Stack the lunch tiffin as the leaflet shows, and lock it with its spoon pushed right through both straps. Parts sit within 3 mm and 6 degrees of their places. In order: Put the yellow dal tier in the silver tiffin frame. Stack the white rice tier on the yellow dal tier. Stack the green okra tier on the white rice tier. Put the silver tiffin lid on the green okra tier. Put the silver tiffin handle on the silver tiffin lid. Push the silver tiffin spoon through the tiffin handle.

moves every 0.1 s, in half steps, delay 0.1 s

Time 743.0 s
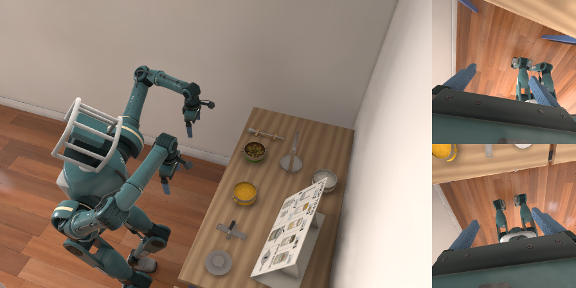C548 R455805474500600500474500403110e416762411 L472823565500600499475499403110e413783611

hold
B501501498
B502505491
B505510483
B508515474
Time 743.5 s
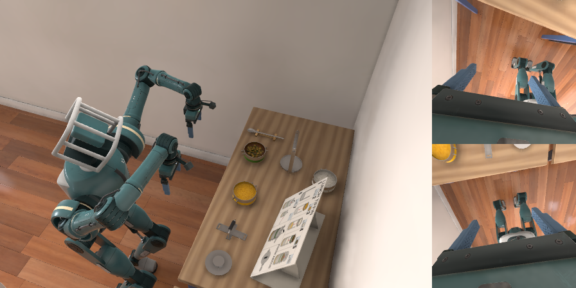C548 R456805474500600500471500404110e415762411 L475823564500600499472499404110e418783611

B510519466
B512523459
B515526453
B517529448
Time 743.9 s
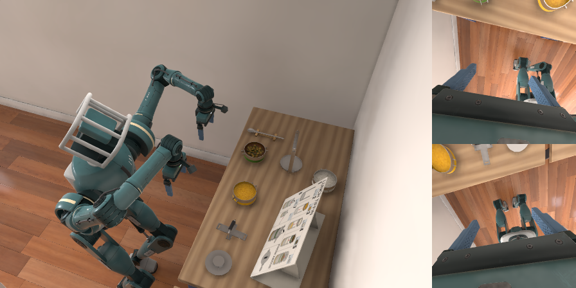C548 R461805471500600500460500408110e413762414 L491823558500600499460499408110e440783612

B518532443
B519533440
B520534438
B520535437
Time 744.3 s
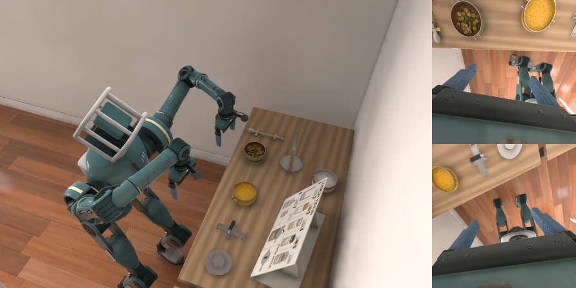C548 R468805467500600500446500416110e411762417 L511823548500600499446499416110e465783610

B520535437
B519534438
B518532441
B517530444
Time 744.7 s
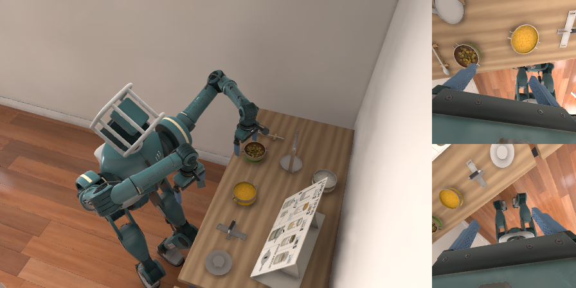C548 R475805459500600500429500430110e409762424 L534823529499600499429499429110e507783598

B516528449
B514525455
B512521462
B509517469
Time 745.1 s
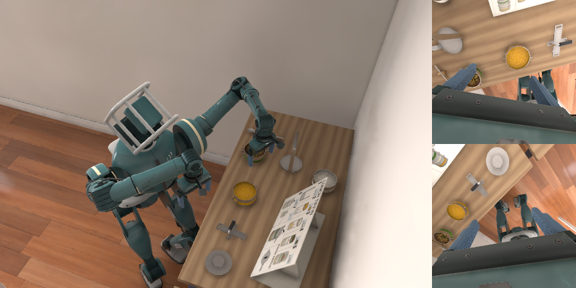C548 R478805453500600500420500441110e408762428 L547823514499600499420499440110e530783586

B507513477
B504508486
B502504494
hold
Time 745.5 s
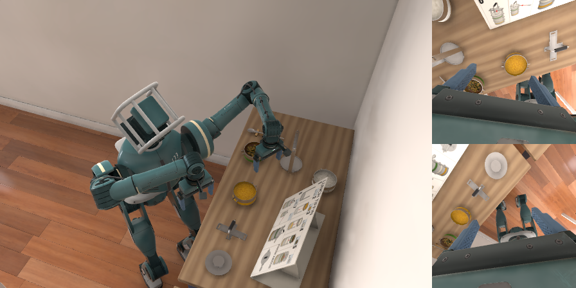C548 R480805451500600500417500445110e408762429 L552823508499600499417499444110e538783581

hold
hold
hold
L500502500500496500460
L498502498500490500460
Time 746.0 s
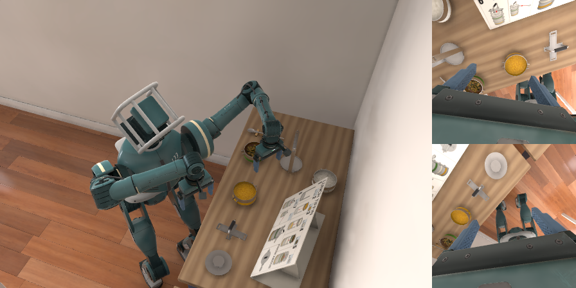C548 R479805451500600500417500445110e408762429 L551823508499600499417499444110e538783582

L495506495500482500460
L493512493500476500460
L491518493500470500460
L489522492500466500460
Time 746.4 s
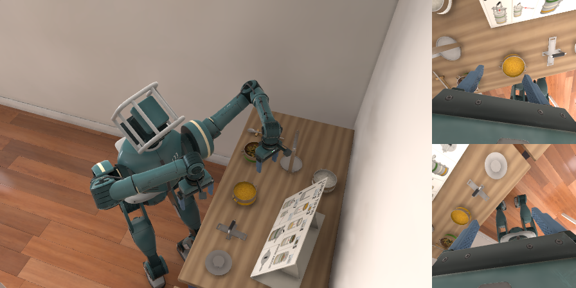C548 R479805451500600500417500445110e408762429 L550825507499600499427499432072e537781581

L488526490500464500460
L488528490500462500467
L489528492500462500500
L489528492500464498500
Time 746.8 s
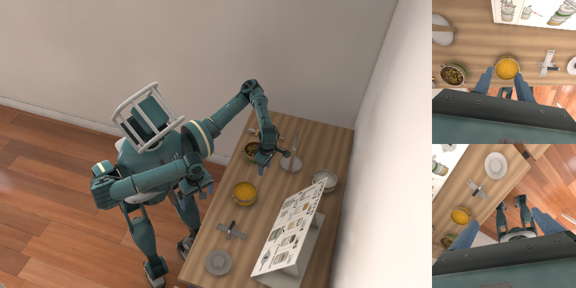C548 R479805451500600500417500445110e408762429 L547831505499600500449500414036e536779580

L489528492500464498500
L489530492498464500500
L490530491498464500500
L493530493500464500500
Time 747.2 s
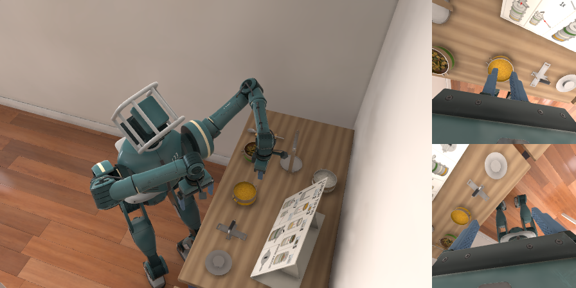C548 R479805451500600500417500445110e408762429 L545838503500600499475499403026e536777578

L493530493500464500500
L491530493500464500500
L493530495500464500500
L493532495500462500500
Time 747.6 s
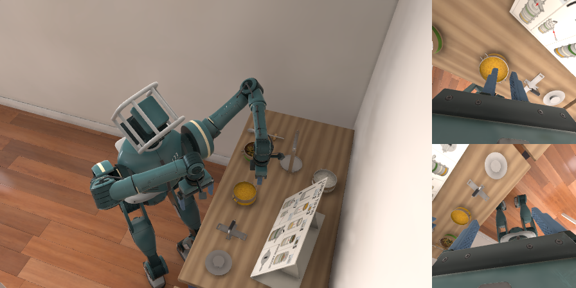C548 R479805451500600500417500445110e408762429 L543845502500600500504500400026e536774575

L493532493498462500500
L493530495498464500500
L493530495500464500500
L495532495500464500500
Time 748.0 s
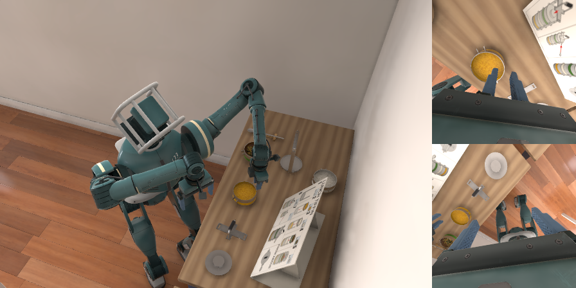C548 R479805451500600500417500445110e408762429 L541852501500600500532500405026e536772572

L495532495500464500500
L495530497500464500500
L495528497500468500500
L495524497500474500500
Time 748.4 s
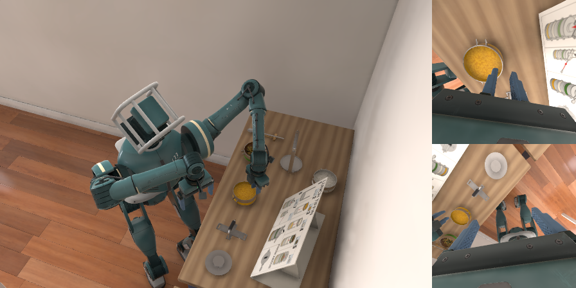C548 R479805451500600500417500445110e408762429 L540858500500600500554500416026e537770568

L498516498500480500500
L498510498500488500500
hold
L500500500498498498500
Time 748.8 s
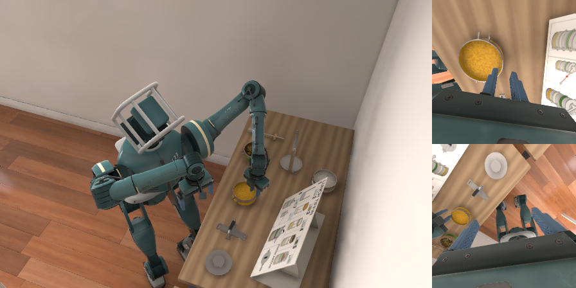C548 R479805451500600500417500445110e408762429 L540862500500600500567501426026e537769565

hold
L500500500500500500500
hold
hold
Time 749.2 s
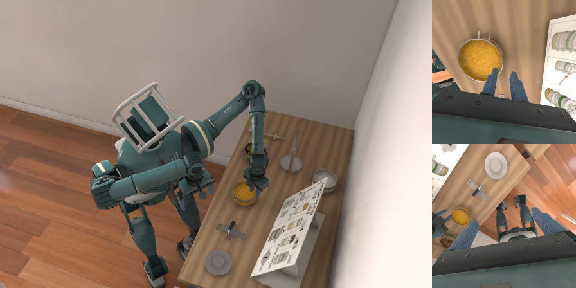C548 R479805451500600500417500445110e408762429 L540862500500600500567500426026e537769565

L498512500
L494528499500498500500
L494542499
L494550501
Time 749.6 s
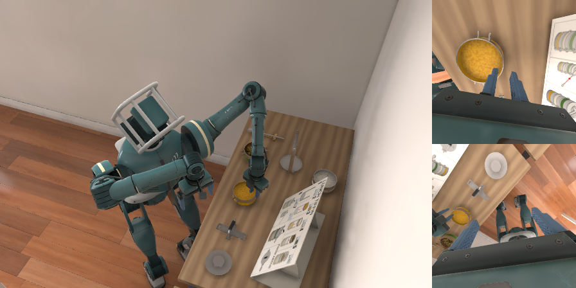C548 R479805451500600500417500445110e408762429 L539866499500600500568500427026e539770562

L496542501
L500528500
L500514500
L500504500
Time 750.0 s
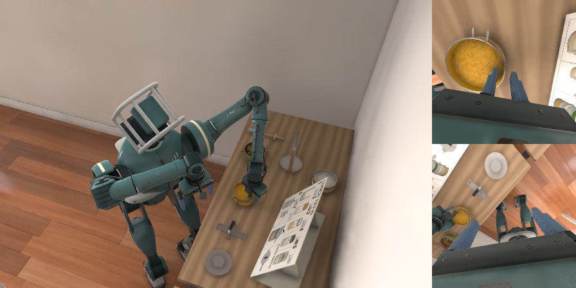C548 R479805451500600500417500445110e408762429 L538875500500600500568500427026e541772558

hold
L500500500500500500474
L500500500
hold
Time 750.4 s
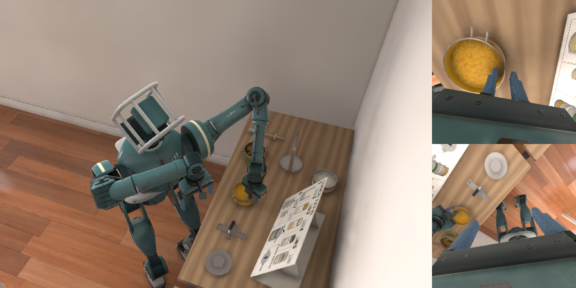C548 R479805451500600500417500445110e408762429 L538875500500600500568500427022e541772558

hold
hold
hold
hold
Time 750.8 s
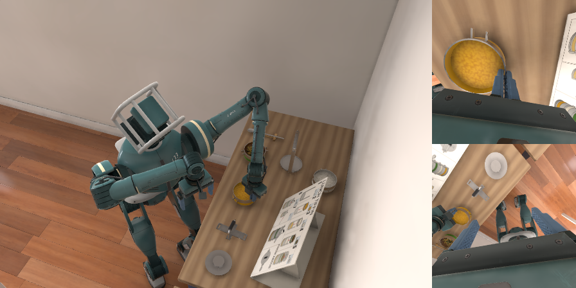C548 R479805451500600500417500445110e408762429 L538875500500600500568500427004e541772558

hold
L502492502500498500500
L505480503
L512462512500496500500
L522444521502492502500e475488547
L534428531502490502500e467488556
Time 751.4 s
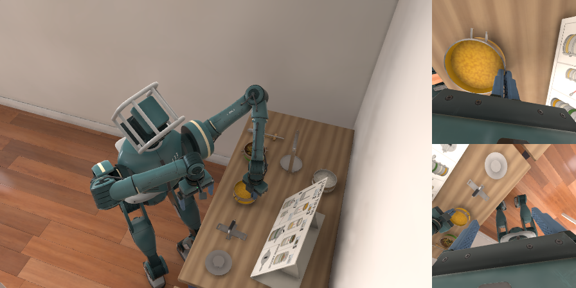C548 R480805451500600500417500445110e408762429 L540870501500600499569499428004e539771563

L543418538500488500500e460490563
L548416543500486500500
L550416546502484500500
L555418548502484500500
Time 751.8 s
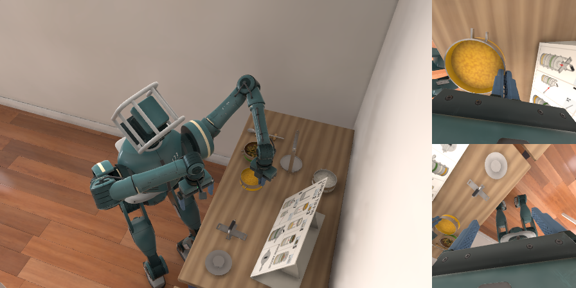C548 R479805451500600500417500445110e408762429 L549853509500600499576500435004e531769577

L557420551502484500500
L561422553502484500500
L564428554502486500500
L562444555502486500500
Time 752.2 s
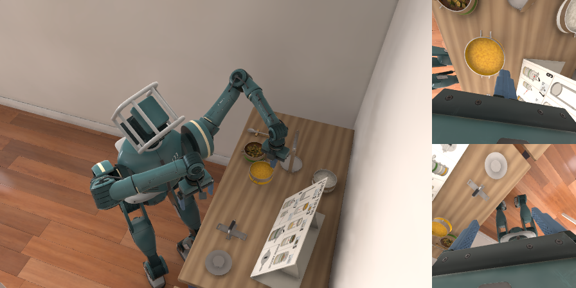C548 R479805451500600500417500445110e408762429 L562835519500600500583500444000e524768584

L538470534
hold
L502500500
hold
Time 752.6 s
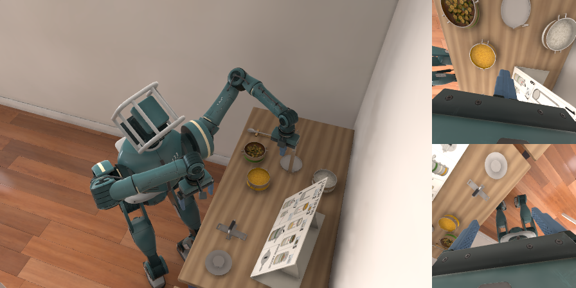C548 R479805451500600500417500445110e408762429 L570828527500600500586500450000e522768586

L500500500500500500500
L498502500500500500526
L493510497
L489522494
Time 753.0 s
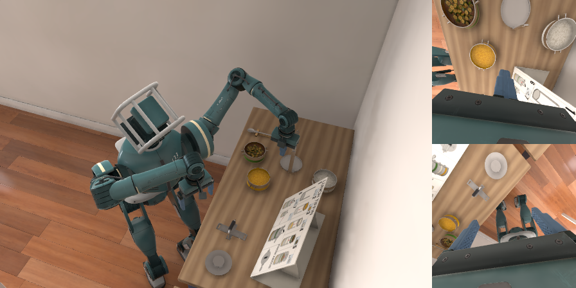C548 R479805451500600500417500445110e408762429 L570828527500600501586500450002e522768586

L478544491
L470564491500502500500
L470578489
L472586488
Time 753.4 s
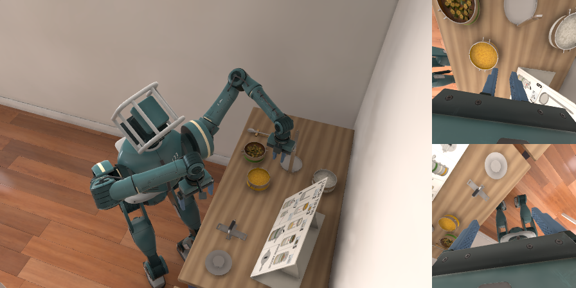C548 R479805451500600500417500445110e408762429 L565839525501600501586500449026e524770587

L476588490498502500500
L480584491
L487564494
L491542497
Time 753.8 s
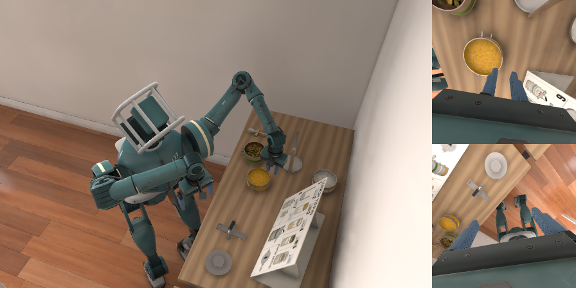C548 R479805451500600500417500445110e408762429 L560858523500600500585500448026e529774586

L496522499
hold
hold
hold
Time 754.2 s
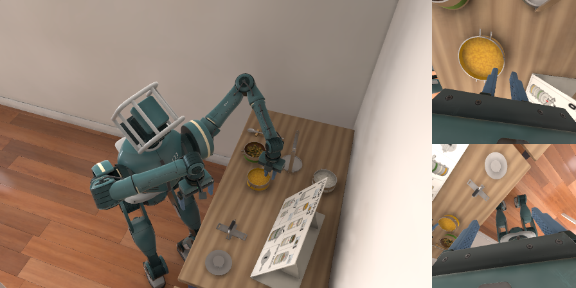C548 R479805451500600500417500445110e408762429 L559862523500600500585500448026e530775585

L500512500
L500528502
L500542502e514508489
L498550500
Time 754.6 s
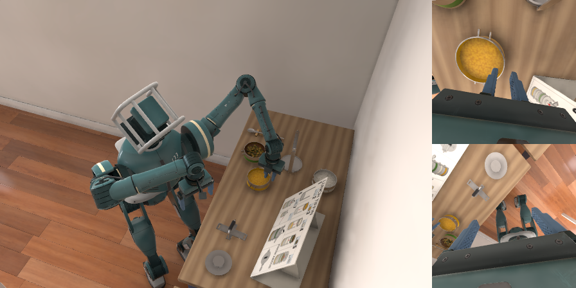C548 R479805451500600500417500445110e408762429 L559866523500600500585500448026e531776585

L498542500
L500528500
L500514500
hold
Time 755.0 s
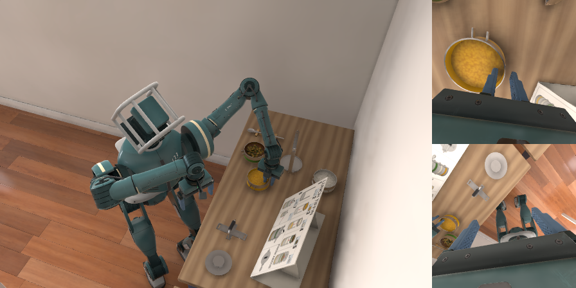C548 R479805451500600500417500445110e408762429 L559875523500600500585500448026e534779583

hold
L500498500500500500474
hold
hold
hold
